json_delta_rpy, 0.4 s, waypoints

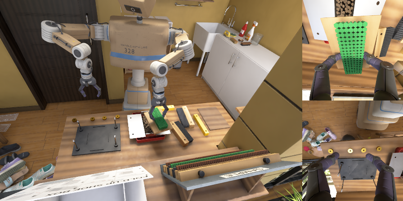R 335 -308 985, 0 0 -100, -5 100 0, 69, tips 0 -43 146, 0 43 146. L 505 128 976, 19 8 -98, -35 94 1, 49, tips 0 33 145, 0 -33 146. Base. Camera 1130 -1 1689, -73 9 -68, 4 100 8

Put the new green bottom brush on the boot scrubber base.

{"right": {"position": {"x": -0.1, "y": 4.0, "z": 1.3}, "rotation": {"roll": -0.3, "pitch": 0.0, "yaw": 0.0}, "thumb": {"thumb_x": 0.0, "thumb_y": -0.8, "thumb_z": 0.0}, "index": {"index_x": 0.0, "index_y": 0.3, "index_z": 0.0}}, "left": {"position": {"x": 0.1, "y": 4.0, "z": 0.7}, "rotation": {"roll": -0.3, "pitch": 0.0, "yaw": 0.0}, "grip": 0.27, "thumb": {"thumb_x": 0.0, "thumb_y": -32.6, "thumb_z": -12.2}, "index": {"index_x": 0.0, "index_y": 45.6, "index_z": -21.3}}, "base": {"forward": 0.4, "left": -30.7, "turn_left": -1.4}}
